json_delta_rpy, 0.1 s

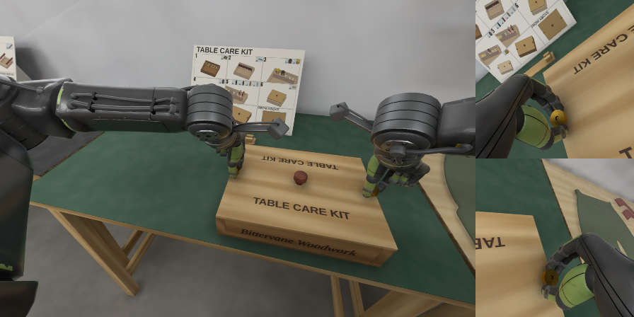R 472 -202 88, 0 0 -100, 73 -68 0, 19, tips 15 25 124, 23 59 125, 7 59 125, -10 43 56, -22 42 51. L 468 110 87, 1 0 -100, -100 -5 -1, 19, tips 16 -27 124, 24 -61 125, 6 -61 125, -10 -43 56, -22 -42 50. Base. Camera 106 19 416, 76 18 -63, 22 -97 0

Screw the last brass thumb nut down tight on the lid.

{"right": {"grip": 0.05}, "left": {"position": {"x": -0.3, "y": 0.9, "z": -0.4}, "rotation": {"roll": 0.1, "pitch": 0.0, "yaw": -1.7}, "grip": 0.04}}
